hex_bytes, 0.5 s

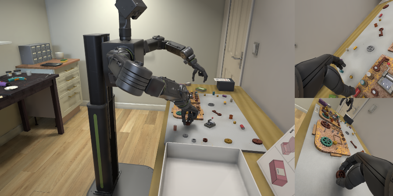R 197 459 904, 0 100 0, 77 0 64, 20, tips 12 21 105, 20 53 105, 5 54 105, -8 34 51, -18 33 45. L 350 366 1343, 0 100 0, -95 -1 33, 58, tips 13 -4 105, 20 -75 106, 5 -75 106, -8 -33 55, -18 -33 49. Base. Camera 1314, 0 35 94, 100 0 0

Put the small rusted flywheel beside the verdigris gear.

9D29386B480E7F73ACEE97FA7EE8078008008007F780D80480280A7E57FC80E7F78038057FE800800800482800800800800800800800800800800800800800800800800800800
